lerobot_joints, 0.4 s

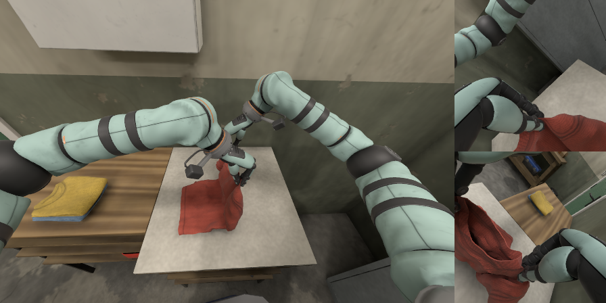R joints 74 53 -38 95 130 -100 0, 519 -122 191, 0 -3 -100, 9 100 -3, 0, tips 11 36 105, 19 43 106, 4 44 106. L joints 96 33 -63 103 116 -71 14, 394 -111 191, -1 -3 -100, 10 99 -3, 0, tips 13 -35 106, 19 -44 106, 2 -40 105. Torso joints 204. Base. Head -12 33. Camera 173 -20 510, 71 -17 -68, -20 -98 4
{"right_j1.pos": 74.3, "right_j2.pos": 52.7, "right_j3.pos": -37.7, "right_j4.pos": 94.7, "right_j5.pos": 129.7, "right_j6.pos": -99.6, "right_j7.pos": 0.3, "right_grip.pos": 0, "right_thumb_x.pos": 11.3, "right_thumb_y.pos": 36.1, "right_thumb_z.pos": 105.4, "right_index_x.pos": 19.1, "right_index_y.pos": 43.4, "right_index_z.pos": 105.8, "right_middle_x.pos": 3.8, "right_middle_y.pos": 44.0, "right_middle_z.pos": 105.9, "left_j1.pos": 96.5, "left_j2.pos": 32.6, "left_j3.pos": -63.4, "left_j4.pos": 102.9, "left_j5.pos": 116.1, "left_j6.pos": -70.9, "left_j7.pos": 13.7, "left_grip.pos": 0, "left_thumb_x.pos": 12.6, "left_thumb_y.pos": -34.6, "left_thumb_z.pos": 105.6, "left_index_x.pos": 19.3, "left_index_y.pos": -43.5, "left_index_z.pos": 106.0, "left_middle_x.pos": 1.7, "left_middle_y.pos": -40.3, "left_middle_z.pos": 105.2, "t1.pos": 203.5, "forward.pos": 0.0, "left.pos": 0.0, "turn_left.pos": 0.0, "pan.pos": -11.9, "tilt.pos": 32.9}

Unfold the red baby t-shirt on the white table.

{"right_j1.pos": 69.6, "right_j2.pos": 54.4, "right_j3.pos": -36.7, "right_j4.pos": 95.2, "right_j5.pos": 129.4, "right_j6.pos": -99.1, "right_j7.pos": -3.9, "right_grip.pos": 0, "right_thumb_x.pos": 15.4, "right_thumb_y.pos": 63.2, "right_thumb_z.pos": 92.9, "right_index_x.pos": 15.9, "right_index_y.pos": 27.4, "right_index_z.pos": 98.0, "right_middle_x.pos": 4.0, "right_middle_y.pos": 35.2, "right_middle_z.pos": 101.3, "left_j1.pos": 95.0, "left_j2.pos": 28.2, "left_j3.pos": -65.7, "left_j4.pos": 100.7, "left_j5.pos": 110.2, "left_j6.pos": -68.1, "left_j7.pos": 14.9, "left_grip.pos": 0, "left_thumb_x.pos": 15.4, "left_thumb_y.pos": -61.6, "left_thumb_z.pos": 93.7, "left_index_x.pos": 15.4, "left_index_y.pos": -25.9, "left_index_z.pos": 97.8, "left_middle_x.pos": 3.7, "left_middle_y.pos": -33.6, "left_middle_z.pos": 101.7, "t1.pos": 203.5, "forward.pos": 0.0, "left.pos": -0.3, "turn_left.pos": 0.0, "pan.pos": -11.9, "tilt.pos": 32.9}
